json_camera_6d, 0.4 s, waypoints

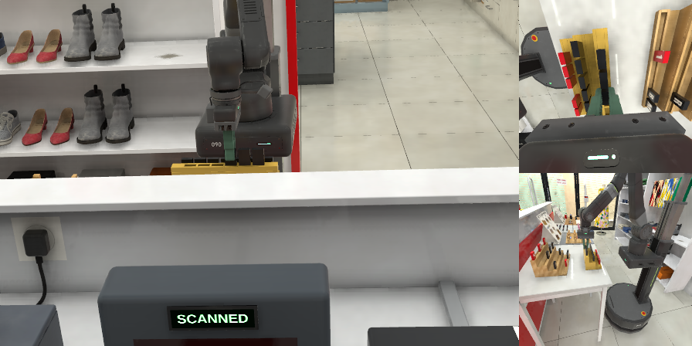R -65 -44 1673, 5 92 39, -7 40 -91, 11. Base. Camera 751, -5 -92 -40
{"arm": {"position": [-0.065, -0.044, 1.673], "rotation": [0.996, -0.017, -0.088, -0.073, 0.397, -0.915], "gripper": 0.011}, "base": [0.000, 0.000, 0.000]}

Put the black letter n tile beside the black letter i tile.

{"arm": {"position": [-0.065, -0.044, 1.673], "rotation": [0.995, -0.013, -0.097, -0.084, 0.402, -0.912], "gripper": 0.026}, "base": [0.000, 0.000, -0.001]}
